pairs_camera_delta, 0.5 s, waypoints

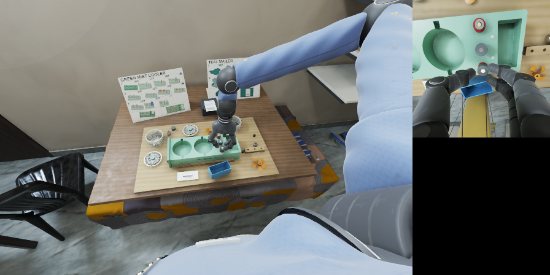R 81 39 820, 0 64 77, 100 1 -1, 23, tips 0 -23 176, 15 22 178, -15 22 178. Base. Head -18 50. Camera 1593, 0 -64 -77

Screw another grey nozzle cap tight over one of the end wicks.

position x=+0 y=+2 z=-1 rotation rx=-0.2 ry=-24.9 rz=-29.6 grip=+1 thumb thumb_x=+0 thumb_y=+0 thumb_z=+0 index index_x=+0 index_y=+0 index_z=+0 middle middle_x=+0 middle_y=+0 middle_z=+0 | base forward=+0 left=+0 turn_left=+0.0 | head pan=-0.1 tilt=+0.0
